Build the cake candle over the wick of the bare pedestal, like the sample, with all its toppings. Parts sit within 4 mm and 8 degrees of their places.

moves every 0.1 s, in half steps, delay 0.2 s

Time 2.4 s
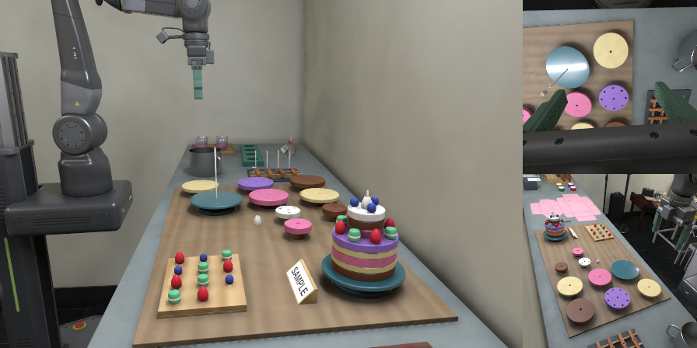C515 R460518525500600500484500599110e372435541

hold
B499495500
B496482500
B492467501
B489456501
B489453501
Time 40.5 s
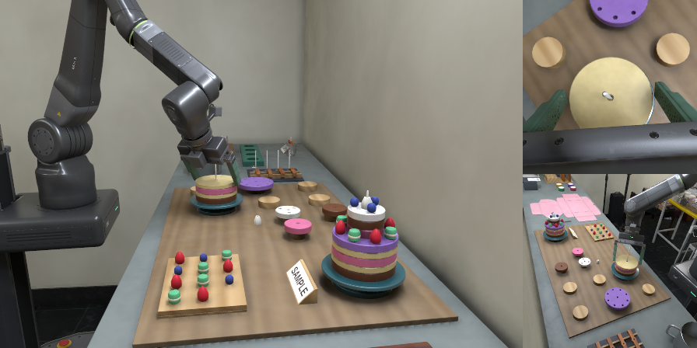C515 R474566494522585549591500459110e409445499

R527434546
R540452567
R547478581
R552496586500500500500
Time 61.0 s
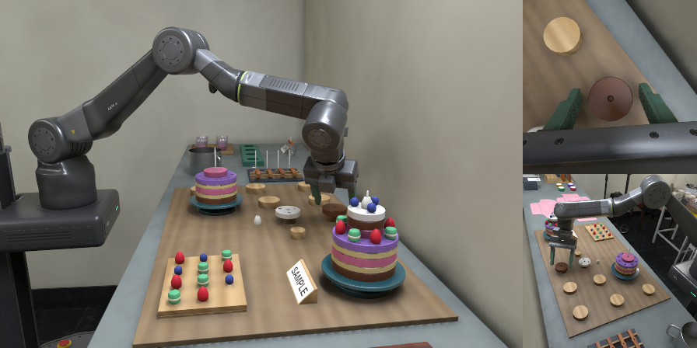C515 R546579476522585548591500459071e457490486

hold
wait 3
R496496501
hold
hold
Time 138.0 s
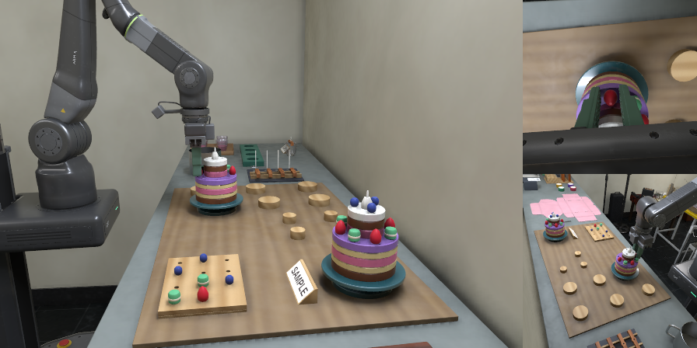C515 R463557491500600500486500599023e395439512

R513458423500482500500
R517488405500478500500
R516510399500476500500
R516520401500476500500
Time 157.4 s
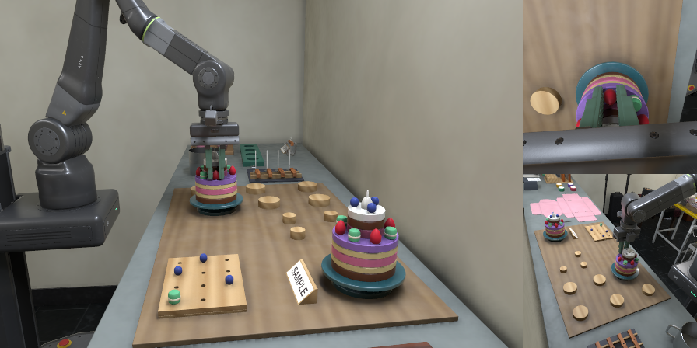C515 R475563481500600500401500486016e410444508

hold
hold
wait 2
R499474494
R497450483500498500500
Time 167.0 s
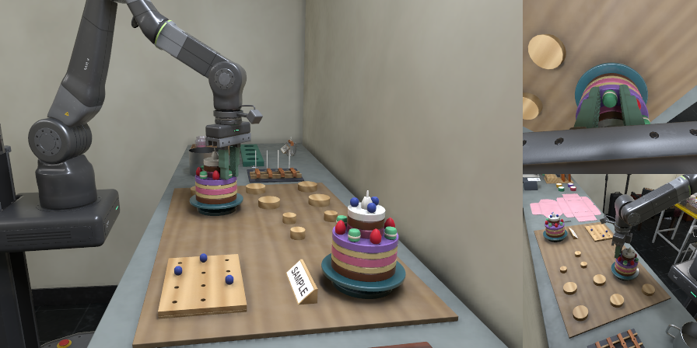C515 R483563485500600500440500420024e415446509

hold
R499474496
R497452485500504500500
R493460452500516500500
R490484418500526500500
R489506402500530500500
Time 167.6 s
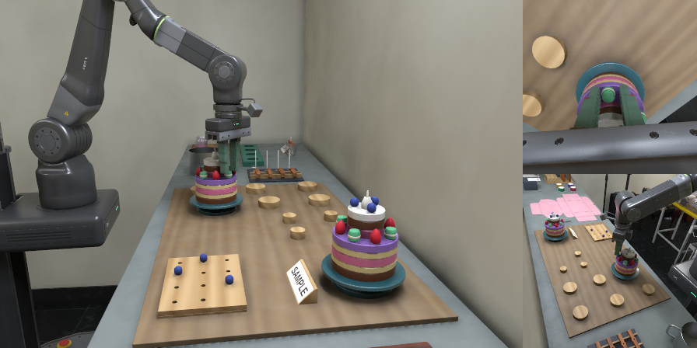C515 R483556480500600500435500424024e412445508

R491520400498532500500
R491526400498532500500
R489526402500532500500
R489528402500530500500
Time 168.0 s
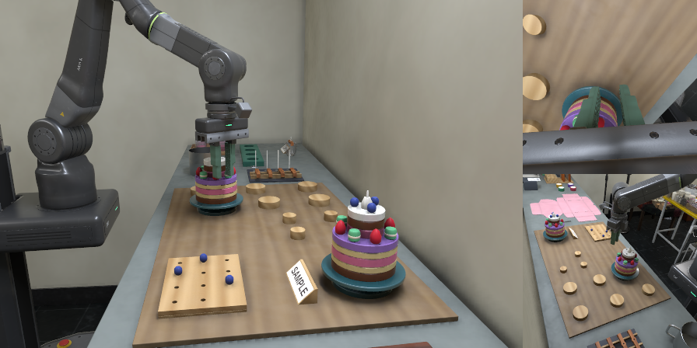C515 R481559461500600500421500439024e416448498

R489528402498530500500
R489528402498532500500
R489526404498532500500
R491526404498530500500
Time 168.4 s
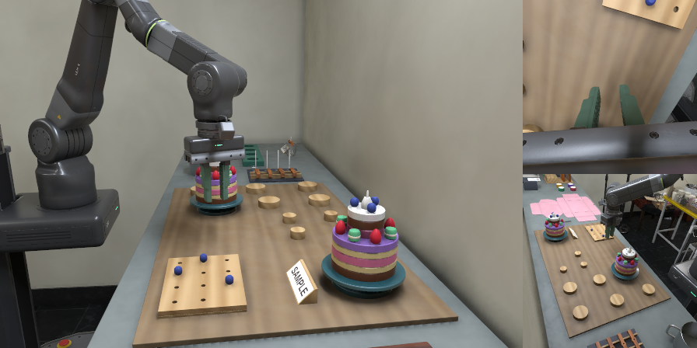C515 R479566436500600501407500462024e421454485

R491526411498528500500
R492520429500522500500
R494512450500516500500
R495504474498508500500
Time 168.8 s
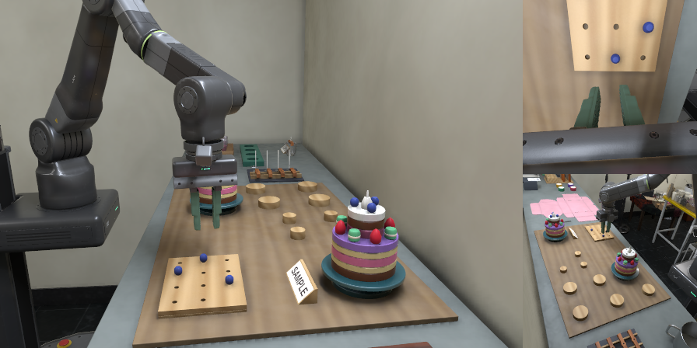C515 R477572418500600501402500481024e425462473

hold
R498498502
hold
R500502502
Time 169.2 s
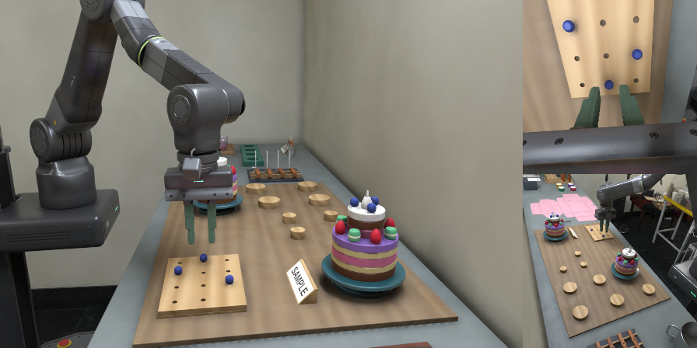C515 R477573413500600500401500486024e426463471

R500520502
R502538502
R502542502
R500534502
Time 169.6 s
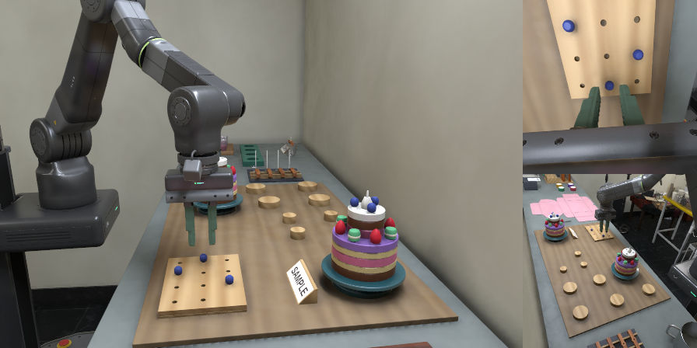C515 R477576413500600500401500486024e428465470

R498518502
hold
hold
hold
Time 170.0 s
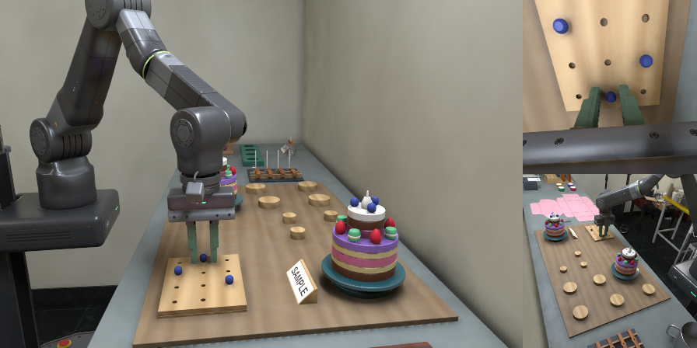C515 R477583413500600500401500486024e429467469

hold
R498498502500502500486
hold
hold
hold
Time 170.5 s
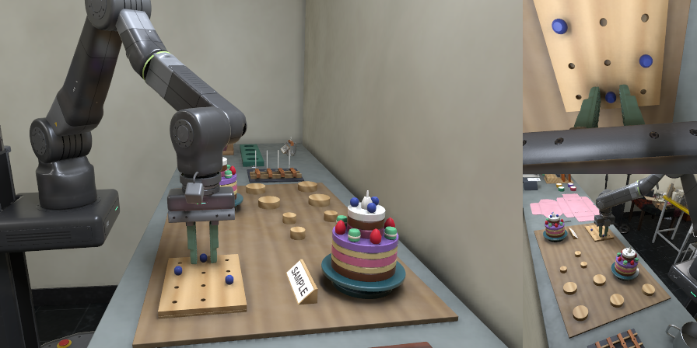C515 R477583413500600500401500487013e429467469

R498498502500500500496
R498498502500500500496
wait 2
R498472508
R498444520
R496436552
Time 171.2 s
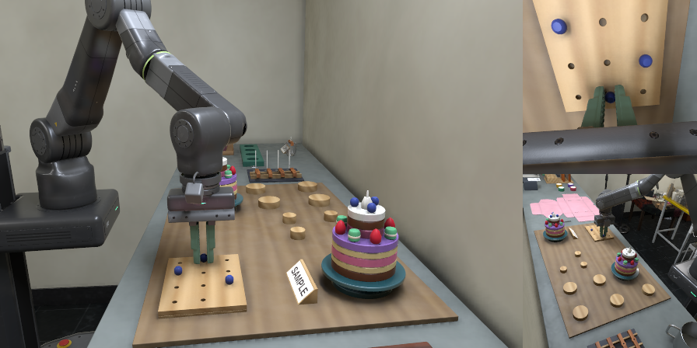C515 R477579414500600500401500487012e429466470

R494440582
R492446598
R494452601
R494456601
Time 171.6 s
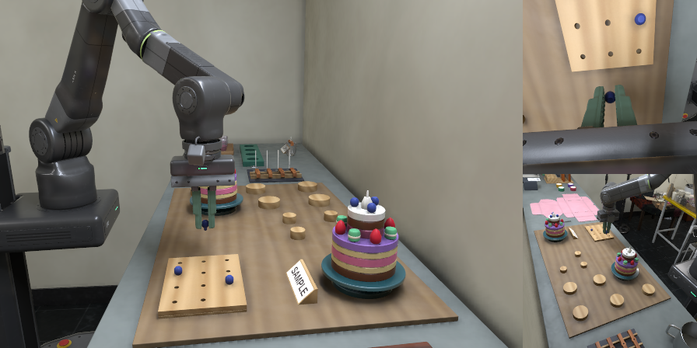C515 R476567429500600500401500487012e421455482

R494458603
R493458605
R493458605
R494458603
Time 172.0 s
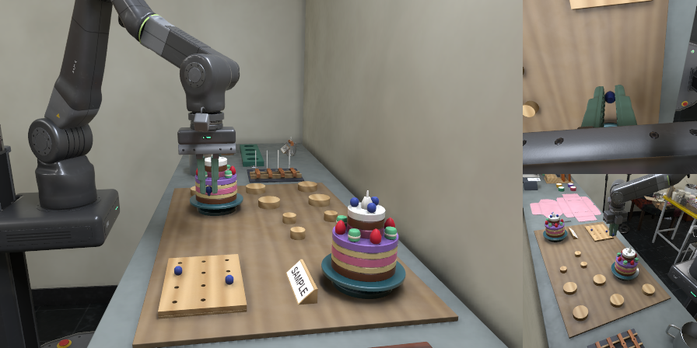C515 R475557455500600500401500487012e413447496

R494458603
R494458601
R495460597
R494468578
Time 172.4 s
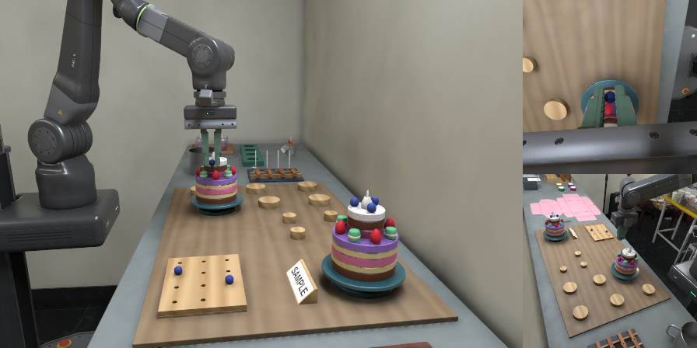C515 R474548477500600500401500487012e403442507

R495476556
R498486528
hold
R500500500
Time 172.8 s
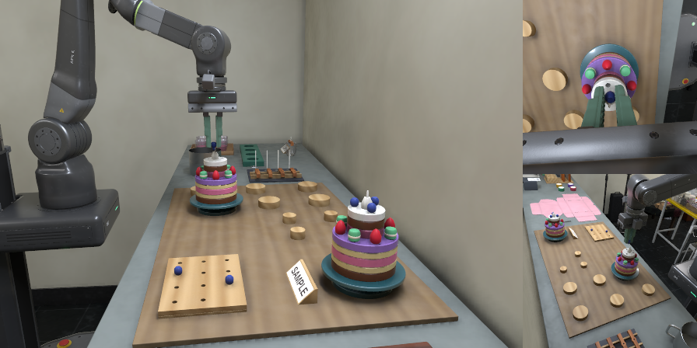C515 R474544487500600500401500487012e397439512

hold
R498502500
R500518498
R503532496
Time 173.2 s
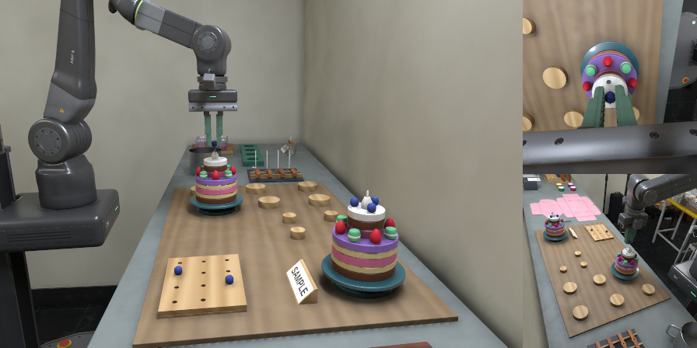C515 R474544487500600500401500487012e397440512

R502532498
R498524500
R498518502
R498516502
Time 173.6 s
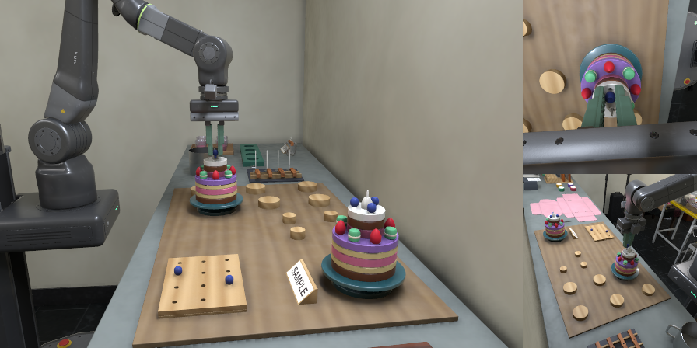C515 R475551487499600500401500487012e401441511

hold
R498502500
hold
hold
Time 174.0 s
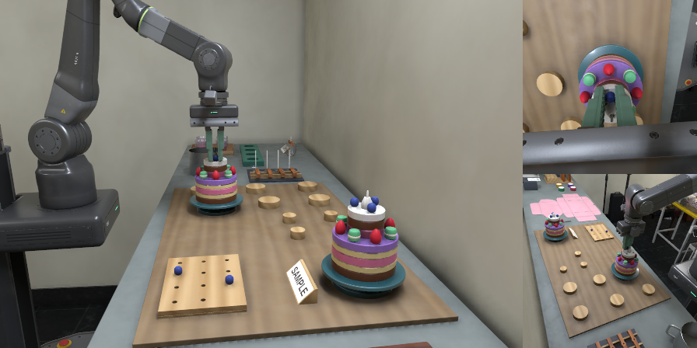C515 R474553487500600500401500487012e403441511

R498502502500500500510
R498502502500500500507
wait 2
R498498500
hold
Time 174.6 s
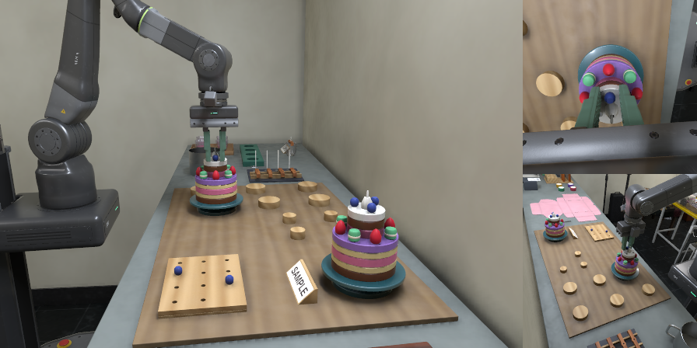C515 R474553487500600500401500487019e403441511

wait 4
R498478491500502500500
R496464477500508500500
R495480446498520498500
R494508417500530500500
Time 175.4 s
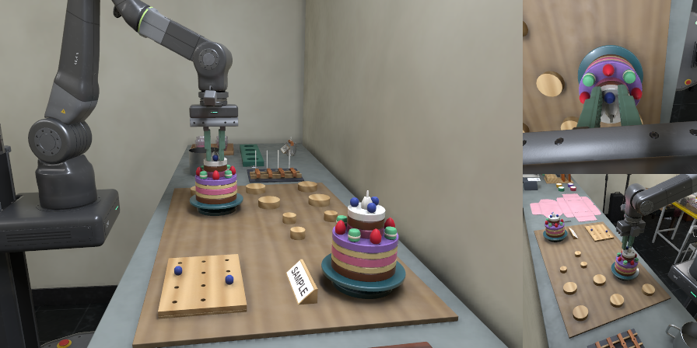C515 R474550485500600500401500488019e401441510

R493524403500534500500
R491528400500536500500
R491530402500536500500
R491532402498536500500
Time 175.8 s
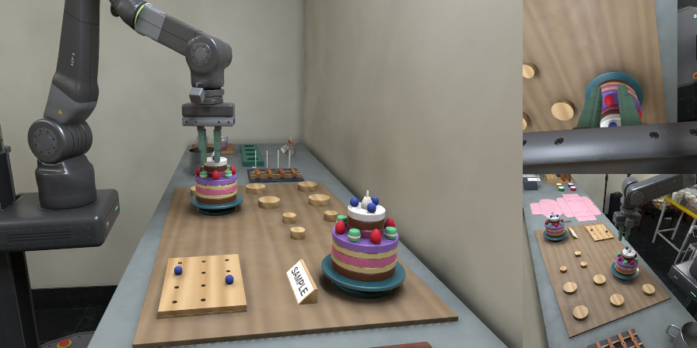C515 R473553464500600501401500514019e406443502

R491532402498536500500
R491530402498534500500
R491530404498534500500
R491530404498536500500
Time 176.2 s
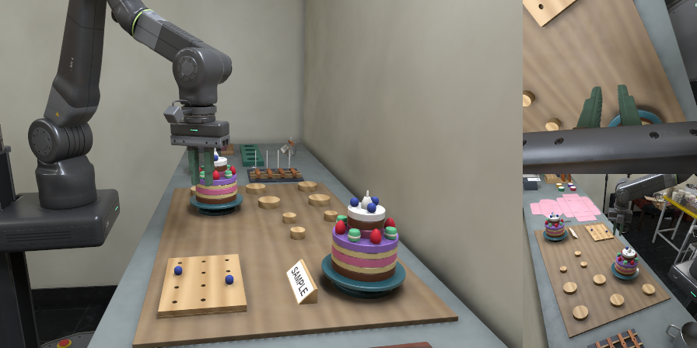C515 R471560442500600501409500541019e413448491

R491530404500536500500
R493530405500534500500
R492530407498534500500
R491528411498534500500
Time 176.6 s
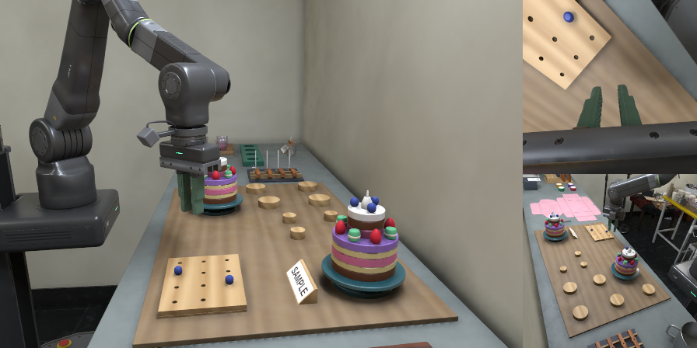C515 R470567420500600501423499564019e419456477

R492522429498526500500
R494516450498518500500
R496506477498510500500
R499500494
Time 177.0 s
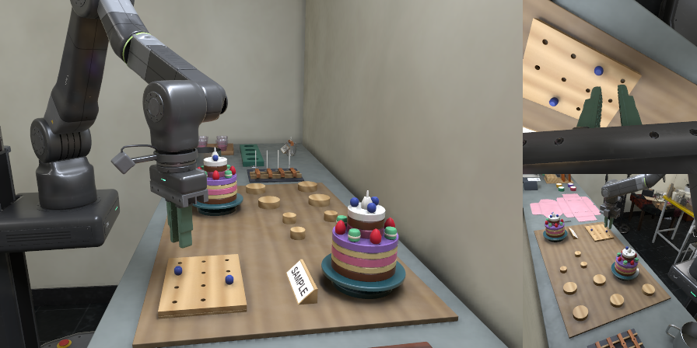C515 R468572405500600500436500577019e422463467

R498498502500500500500
hold
R500502502500500500506
R500520502
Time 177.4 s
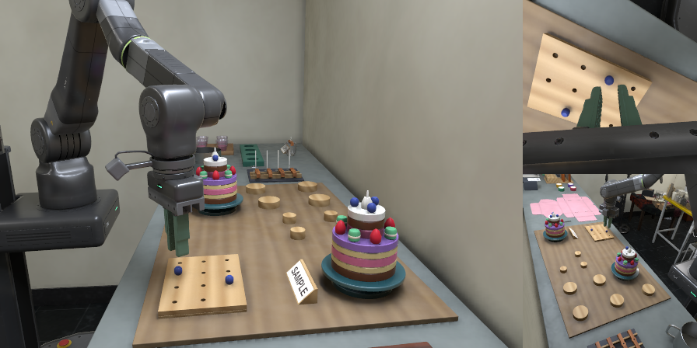C515 R468573403500600500439500579019e422464466

R500538502
R500542502
R498532502
R498518502
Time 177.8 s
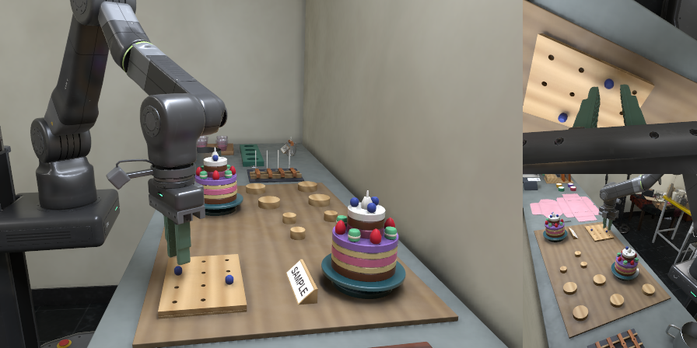C515 R469580403500600500439500579025e425467464

hold
hold
hold
hold
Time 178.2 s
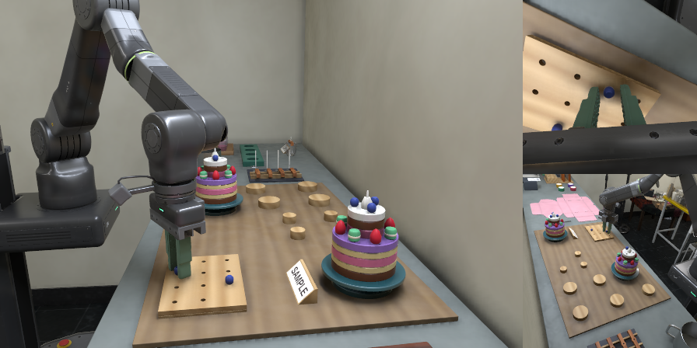C515 R468583403500600500439500579025e425468463

R498498502500500500484
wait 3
R500498502
hold
R498498502500500500496
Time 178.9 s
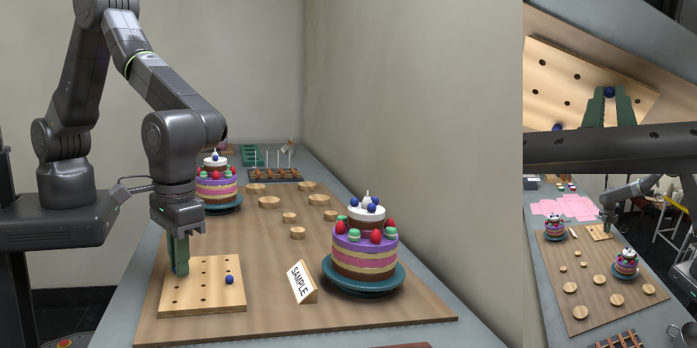C515 R469582403500600500439500579013e425468463

R498498502
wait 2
R500472502
R499444506
R499426524
R501422545
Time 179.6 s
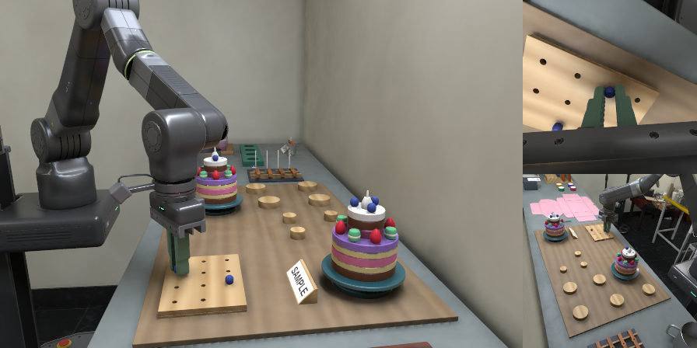C515 R469578403500600500439500579012e423465465

R505428568
R508442583
R508454591
R507464595
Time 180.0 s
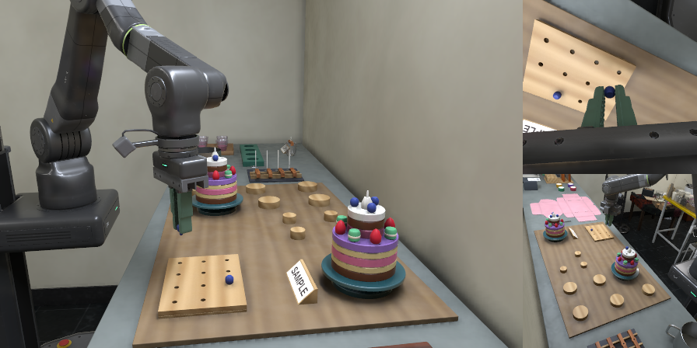C515 R470563414500600500439500579012e418455477

R507468597
R509468598
R509468598
R507470597
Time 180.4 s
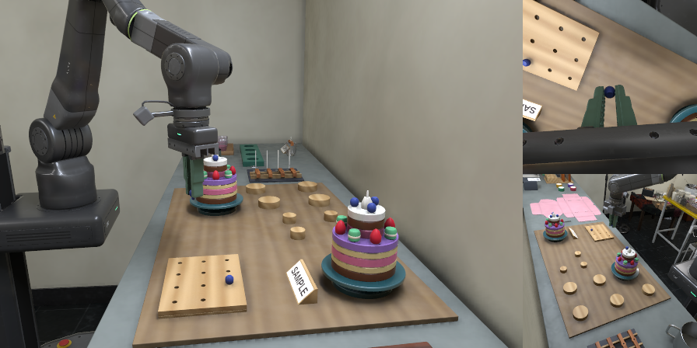C515 R472555435500600500439500579012e412448490

R507470597
R509470598
R509470598
R507470597
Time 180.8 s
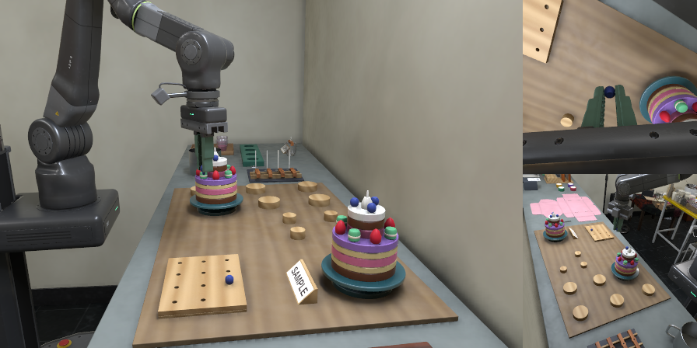C515 R474548459500600500439500579012e406443501

R507470599
R509472600
R509480598
R508492591
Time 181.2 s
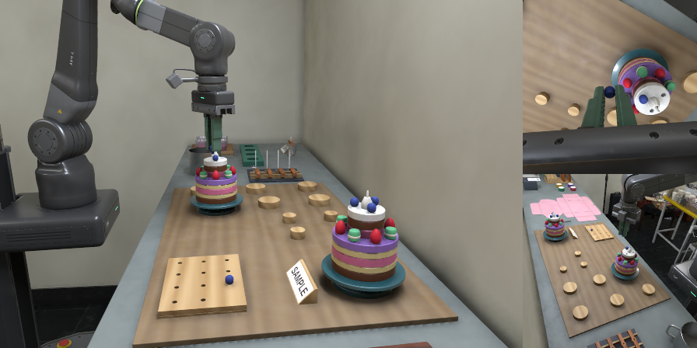C515 R476542479500600500439500579012e399440510

R505510566
R503524537
R501518515
R499506504
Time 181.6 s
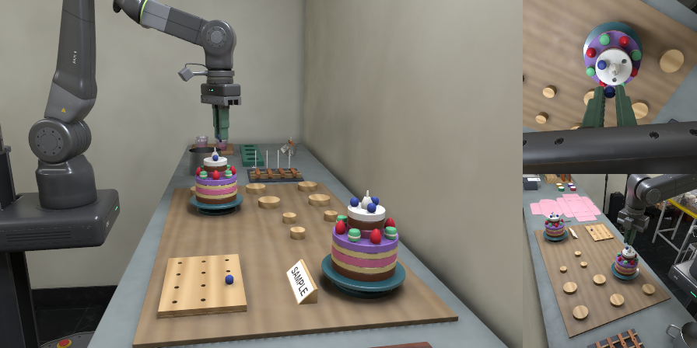C515 R478542496500600500439500579012e399440514

hold
hold
R498516498
R499532496
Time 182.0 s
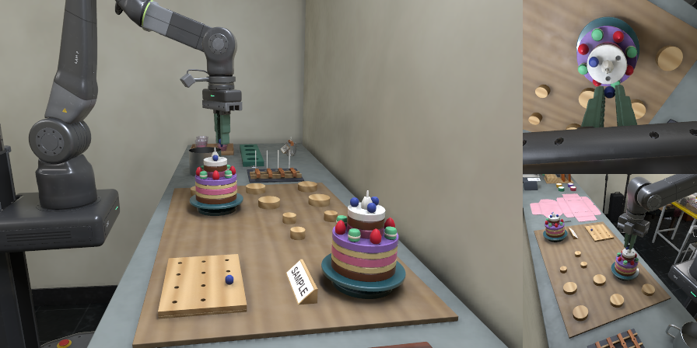C515 R478544497500600500439500579012e399440514

R498532498
R498522500
R498518500
R498516500
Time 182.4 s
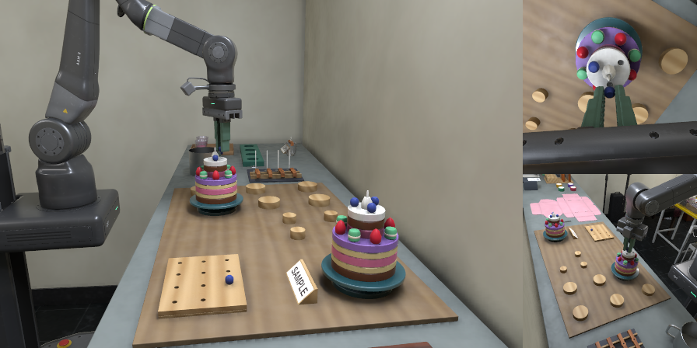C515 R478550496500600500439500579012e403441514

hold
hold
R498500502
hold
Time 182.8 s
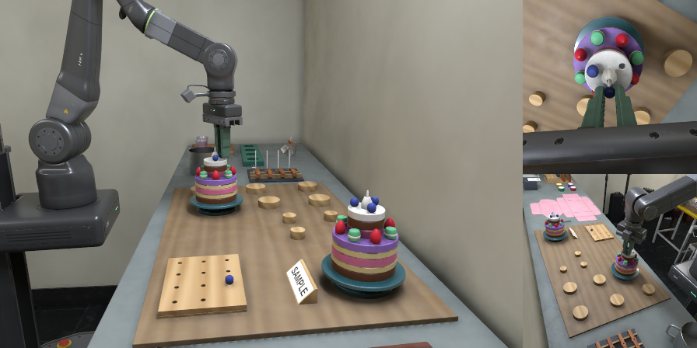C515 R478553496500600500439500579012e404442514

R498500502500500500510
R498500500500500500507
hold
hold
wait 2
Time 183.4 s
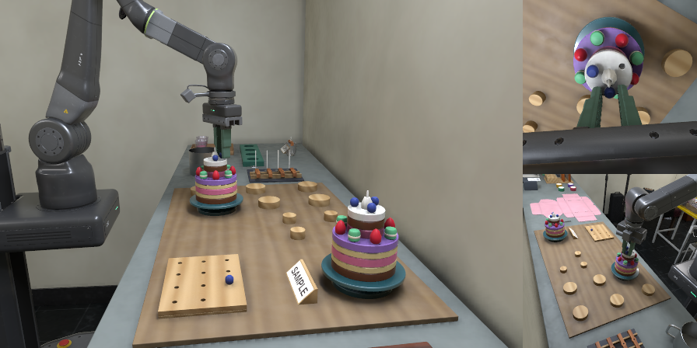C515 R478553496500600500439500579019e404442514

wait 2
R500470500
R499444494500502500500
R500432469500510500500
R504438442500518500500
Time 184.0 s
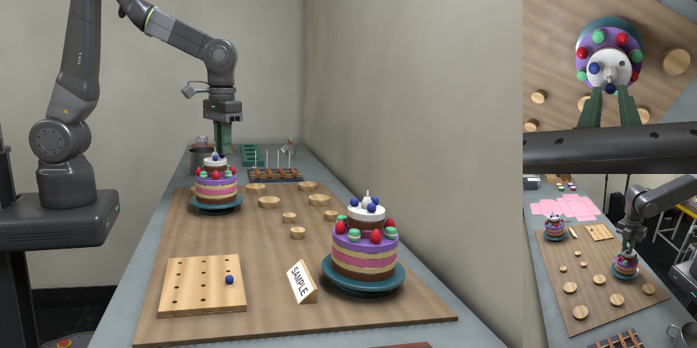C515 R478547495500600500439500579019e401441514

R509470416500524500500
R511506402498528500500
R510528400498530500500
R510536402500530500500
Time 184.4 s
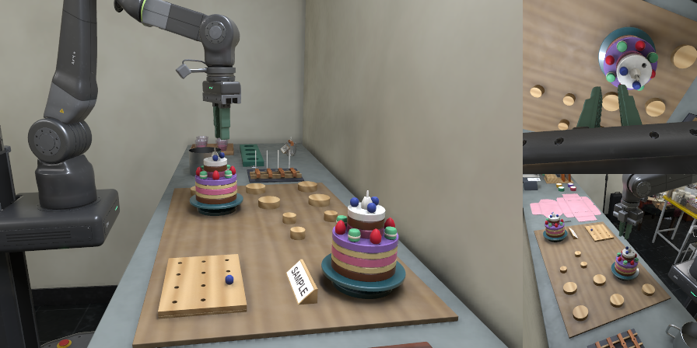C515 R480541476500600500456500590019e402441509

R510538402500530500500
R510538402498530500500
R509538404498530500500
R509538406498528500500
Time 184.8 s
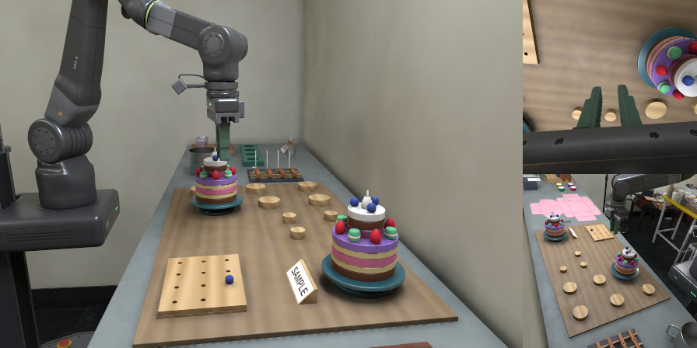C515 R483549453500600500478500598019e413446499

R509538404498528500500
R509536404500530500500
R507536404500530500500
R507538404498530500500
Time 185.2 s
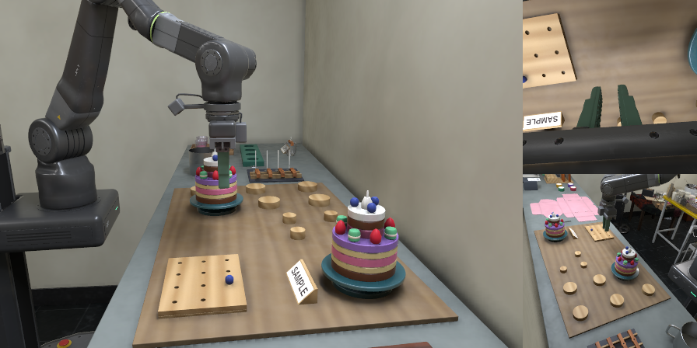C515 R485558432499600501501499600019e422455486

R509538406498528500500
R509536406498528498500
R509536406498528498500
R508534410498528500500
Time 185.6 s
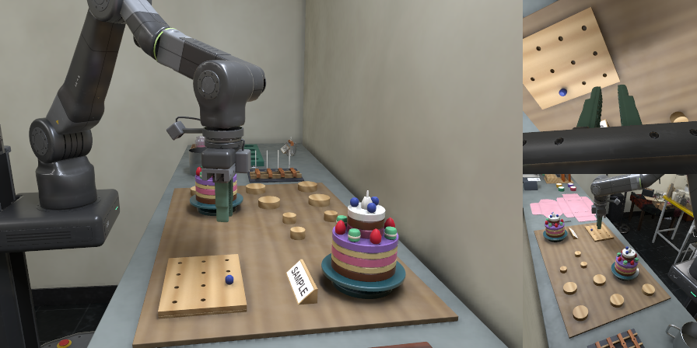C515 R487567410500600501523500597019e429466472

R506528428498522500500
R504518450498516500500
R501506476
R499500494
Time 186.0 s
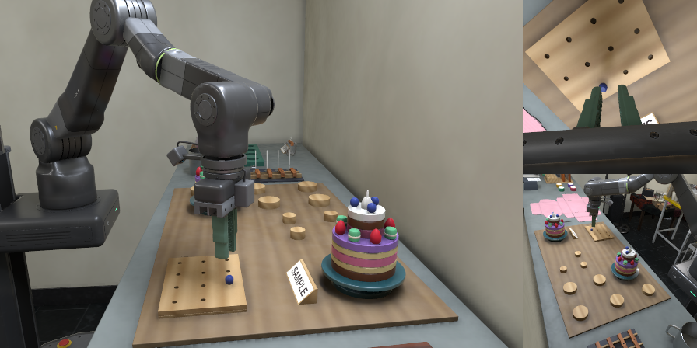C515 R489573396500600500537500593019e434477461

hold
hold
R498498502
R498502502500500500505
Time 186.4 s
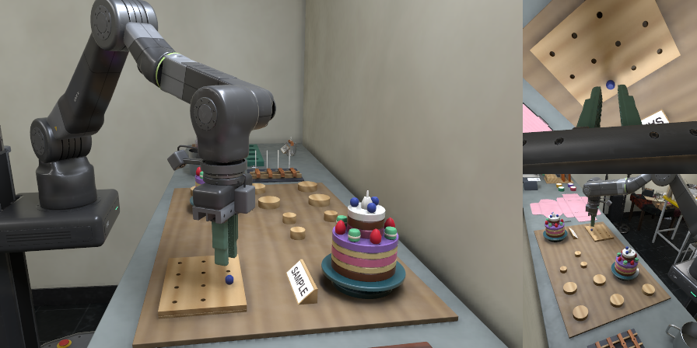C515 R489573395500600500537500593019e434477461

R498520502
R500538502
R500542502
R500534502
R498518502
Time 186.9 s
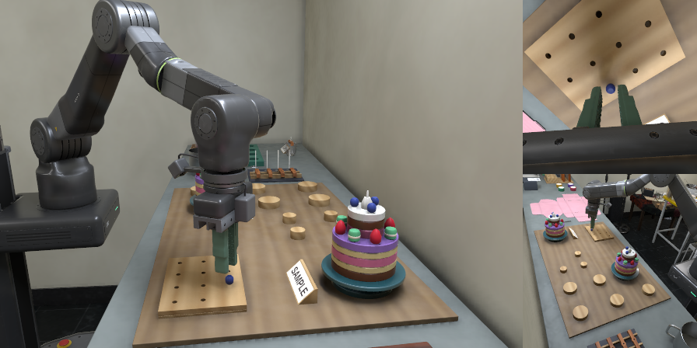C515 R489579395500600500537500593024e436480460

hold
hold
hold
hold
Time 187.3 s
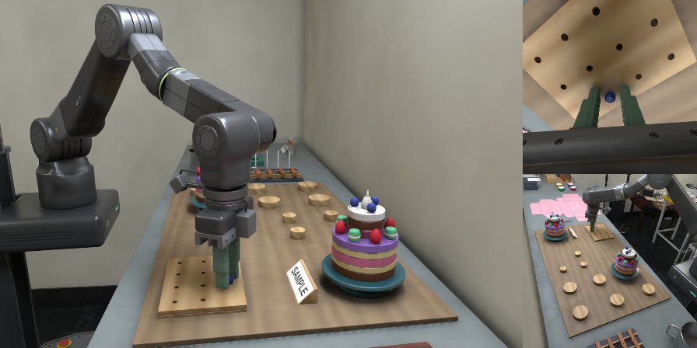C515 R489582395500600500537500593024e437481459

hold
hold
R498496502
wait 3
R498498502500500498485
hold
hold
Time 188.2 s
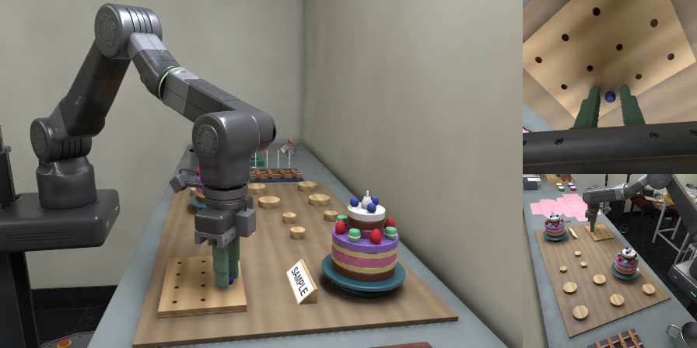C515 R489582395500600500537500593024e436481459

hold
hold
hold
hold
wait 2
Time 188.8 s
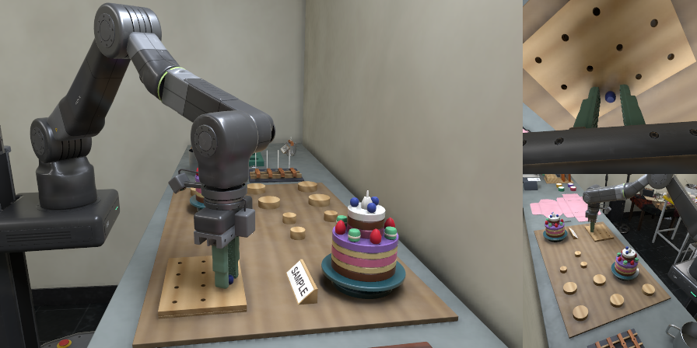C515 R489582395500600500537500593013e436481459

hold
R498498502500500500496
hold
R498498502500500500504
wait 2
R496472507
R494448517
R489438547
